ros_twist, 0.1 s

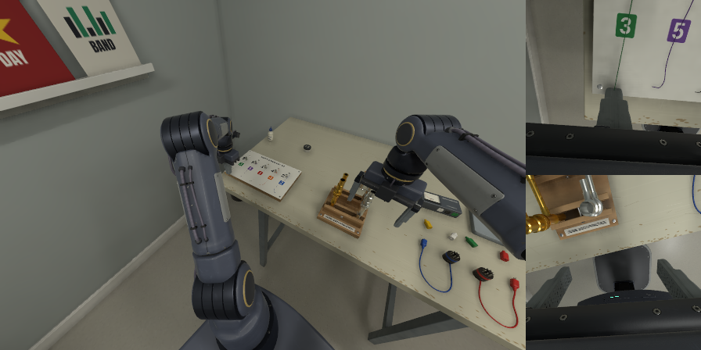R 444 43 1054, 0 0 -100, 0 -100 0, 110. L 372 589 892, 0 1 -100, 16 -99 -1, 0. Camera 33 58 1454, 53 49 -69, 68 -73 0

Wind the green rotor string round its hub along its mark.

right_twist: {linear: {x: 0.000, y: 0.000, z: 0.000}, angular: {x: 0.00, y: 0.00, z: 0.00}}
right_gripper: {position: 0.110}
left_twist: {linear: {x: 0.017, y: 0.003, z: -0.012}, angular: {x: -0.06, y: 0.05, z: 0.00}}
left_gripper: {position: 0.003}
